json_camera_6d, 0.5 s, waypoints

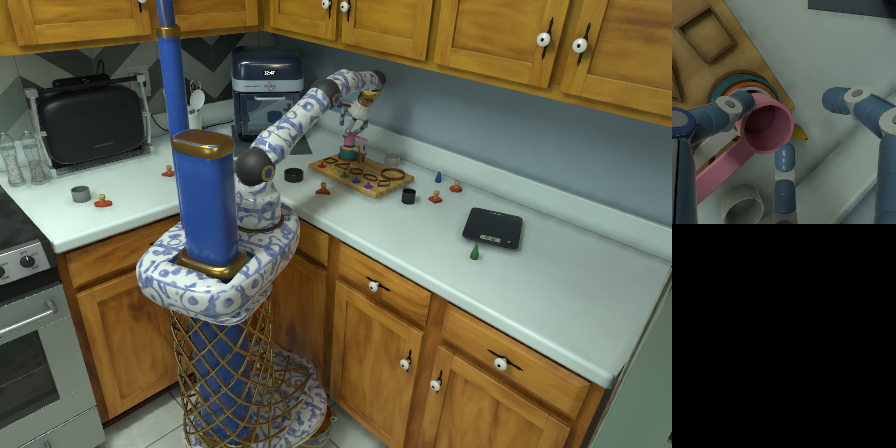R 50 -373 1970, -37 57 73, 33 -66 68, 55, tips 0 -34 147, 35 21 146, -27 17 148. Base. Camera 795, 4 -87 -50
{"arm": {"position": [0.050, -0.373, 1.970], "rotation": [-0.866, -0.497, -0.055, 0.333, -0.656, 0.677], "gripper": 0.055, "thumb": [0.000, -0.034, 0.147], "index": [0.035, 0.021, 0.146], "middle": [-0.027, 0.017, 0.148]}, "base": [0.000, 0.000, 0.000]}

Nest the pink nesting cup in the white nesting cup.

{"arm": {"position": [0.051, -0.370, 1.972], "rotation": [-0.875, -0.482, -0.033, 0.330, -0.646, 0.688], "gripper": 0.041, "thumb": [0.000, -0.031, 0.147], "index": [0.036, 0.021, 0.146], "middle": [-0.023, 0.012, 0.147]}, "base": [0.000, 0.000, 0.001]}
